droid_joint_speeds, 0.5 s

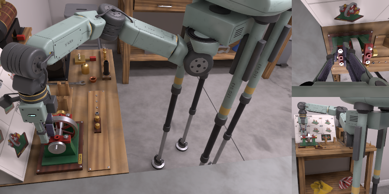R joints 43 111 -91 72 -70 95 67, 823 -60 116, 0 0 -100, -62 -79 0, 14. Torso joints 589. Base. Camera 955 425 666, -56 -51 -65, -73 68 9

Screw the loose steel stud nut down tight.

[-0.02, -0.08, 0.11, -0.01, -0.11, 0.08, -1.38, 0.76, 0.000, 0.000, 0.000, 0.000]
